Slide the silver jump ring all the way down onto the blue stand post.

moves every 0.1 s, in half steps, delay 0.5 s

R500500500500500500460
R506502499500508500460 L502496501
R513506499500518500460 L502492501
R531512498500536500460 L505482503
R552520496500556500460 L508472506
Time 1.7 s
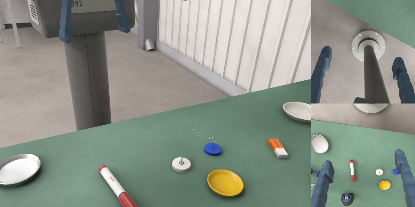C529 R471534385500600500574500567124e395482352 L531520438500600500426500432124e580475502

R578530494500570500460 L510464507
R599540492500578500460 L511460508
R612548491500580500469 L511460508
R617550490498582499500 L511460508
R619554492498582499500e605550518 L511460508
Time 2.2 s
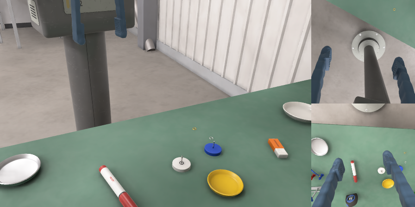C529 R475535384500600500584500554065e399483352 L532517438500600500426500432124e580474503

R619556492498582499500e603554524 L510462507
R619558492498582499500e600556529 L508468506
R617560490498582499500 L507476505
R616564489497582498500 L503486502
R613568490497582498500
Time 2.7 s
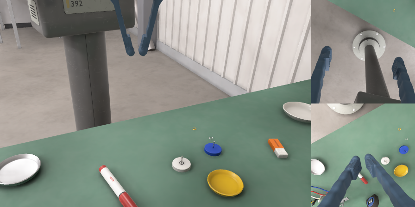C529 R496544383499600500600501503009e419490354 L534509440500600500426500432124e579470506

R610574490498582496500
R606580492498582496500
R595582491498582496500
R581582494498582499500e566566555
R561576494498582499500
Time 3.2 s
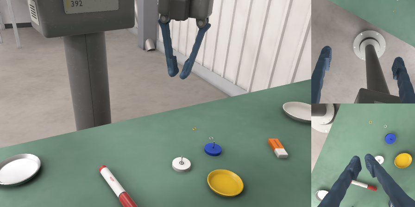C529 R519556381499600501586502448009e439500361 L535505441500600500426500432124e578468507

R542570496498580499500
R527556497497568498500
R514542498497550498500
R506526499498532499500
hold
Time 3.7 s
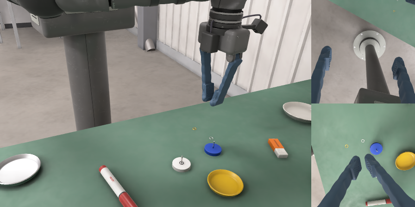C529 R537572380499600501544501410009e455512373 L535505441500600500426500432124e578468507

R500506500
hold
hold
R500504500
R497520505
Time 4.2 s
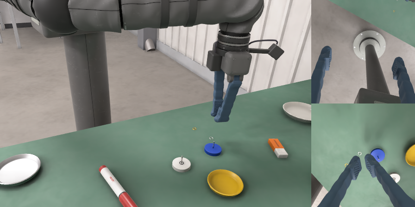C529 R540580379499600500512500401009e457518376 L535505441500600500426500432124e578468507

R493540510e492518497
R492554511e491524496
R493558513
R495554511
R494548508
R497540505
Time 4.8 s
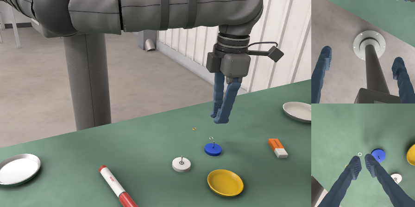C529 R540582380500600500511500401009e457520376 L535505441500600500426500432124e578468507

R499534502
R500524500
R500516500
hold
hold
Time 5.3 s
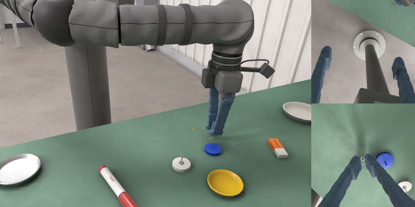C529 R539592382499600500511500401009e456525376 L535505441500600500426500432124e578468507

hold
R499504502
R499502504500502500500
R499502509
R498502516500504500500
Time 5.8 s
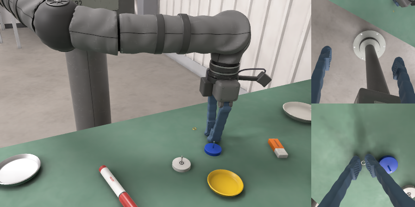C529 R539596382500600500511500401009e456526377 L535505441500600500426500432124e578468507

R497502522500504500500
R497502528500506500500
R498502530
R497502535502506501500
R497502539502506501500
R498502540
R497504542
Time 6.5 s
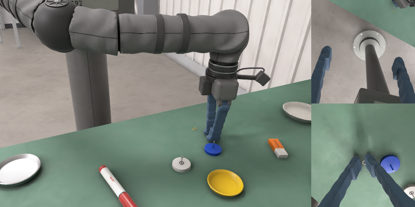C529 R539596384500600500509499400009e455527377 L535505441500600500426500432124e578468507

R497502542e505496503
R497502542e505494503
R499502543500498500500
R499502543500496500500
R498502540500494500500
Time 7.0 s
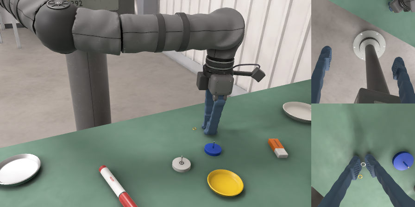C529 R538596391500600500505500400009e456528377 L535505441500600500426500432124e578468507

R497504539500490500500
R497502542500488500500
R495502541502486501500
R495504541502484501500
R494504540502482501500
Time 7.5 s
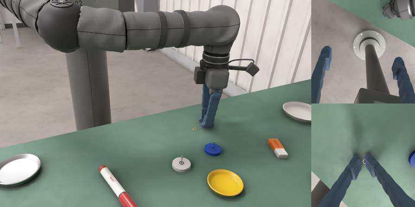C529 R538596399500600500506500400009e457527378 L535505441500600500426500432124e578468507

R494504540501480498500
R491504540501478498500
R489504539500478500500
R489504539502478501500
R488504538502478501500
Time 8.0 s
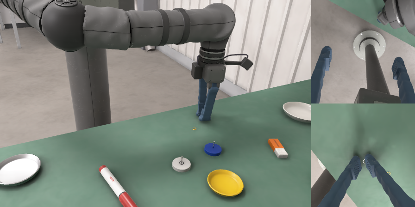C529 R537595407500600500515500401009e459527380 L535505441500600500426500432124e578468507

R488502538502478501500
R487502535500482500500
R487502532502484501500
R489502526500488500500
R491502523500492500500
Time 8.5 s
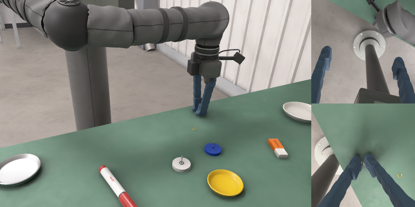C529 R535596415500600500529500404009e459527380 L535505441500600500426500432124e578468507

R492502519500494500500
R494502515
R495502511
R496502509
Re499510502
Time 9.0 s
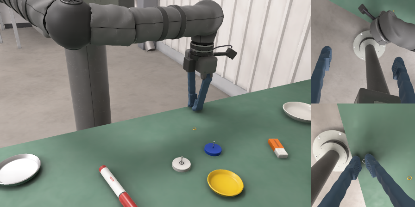C529 R533596421500600500540500408009e460526381 L535505441500600500426500432124e578468507

R498502503
hold
hold
hold
hold
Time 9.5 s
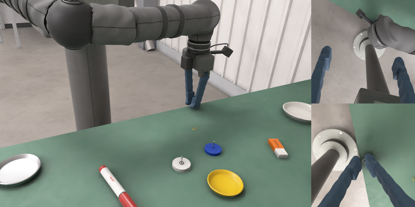C529 R532596424500600500542500409009e460527381 L535505441500600500426500432124e578468507

R499502502
R499502504
R498502506
R498502503497500498500
R500502500487500493500
R502502497477500488500e510476503
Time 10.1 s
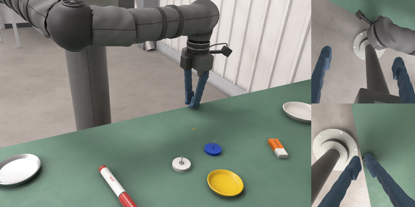C529 R531596424500600500542500409009e460527381 L535505441500600500426500432124e578468507

R503502495466502486500e520458510
R503504492460502481500e528442515
R503502492455500480500e536436526
R502502494454500479500e539440535
R502502497454500479500e542444545
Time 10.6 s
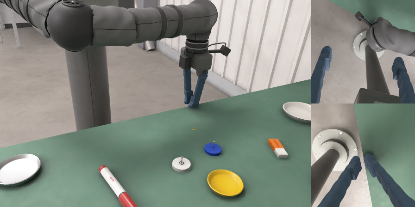C529 R531596425502600496542496409009e460526382 L535505441500600500426500432124e578468507

R502502497456500479500e544444551
R501502498463500483500
R500502497470500486500
R500500497481500492500
hold
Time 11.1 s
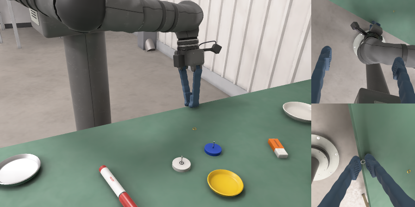C529 R532597424514594468539465415009e467515387 L535505441500600500426500432124e578468507

R500500500
hold
hold
R500500500500500500491
hold
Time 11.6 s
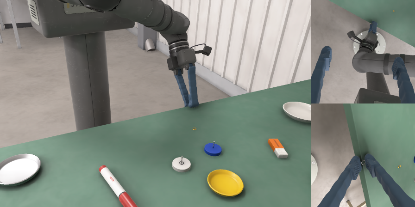C529 R532597424524583449535444425009e473509394 L535505441500600500426500432124e578468507

hold
hold
hold
hold
R501500496
R501490496498500499500
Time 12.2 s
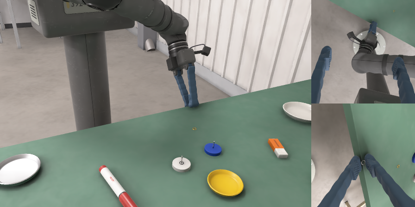C529 R532597424524582448534443425003e473509395 L535505441500600500426500432124e578468507

R502476484
R502458467496500499500
R501448440496500499500
R501446412
R504450387497500498500e452450436
